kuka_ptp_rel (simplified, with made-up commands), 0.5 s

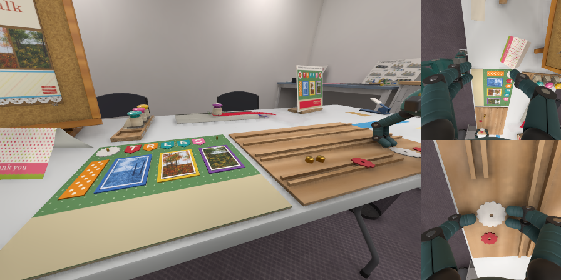R joints 85 119 -91 109 103 -54 6, 351 -543 766, 1 1 -100, 100 1 1, 46, tips 0 -32 130, 12 31 131, -12 31 131. L joints 154 97 -98 118 -60 100 52, 399 295 1045, 1 0 -100, 100 0 1, 67, tips 0 43 146, 12 -41 146, -12 -41 146. Torso joints 372. Base. Head -14 24. Camera 183 -23 928, 89 -23 -41, -25 -97 0

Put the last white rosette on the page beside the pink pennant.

R: PTP_REL {A1 -0.14, A2 -0.25, A3 -0.13, A4 -0.15, A5 -0.06, A6 0.27, A7 0.03}
R: GRIP(34.2)
R: SET_thumb({thumb_x 0.0, thumb_y 5.4, thumb_z -0.8})
R: SET_index({index_x 0.0, index_y -5.3, index_z -0.1})
R: SET_middle({middle_x 0.0, middle_y -7.1, middle_z -0.5})
L: PTP_REL {A1 -0.01, A2 -0.07, A3 0.00, A4 -0.03, A5 0.01, A6 -0.01, A7 0.03}
L: GRIP(67.5)
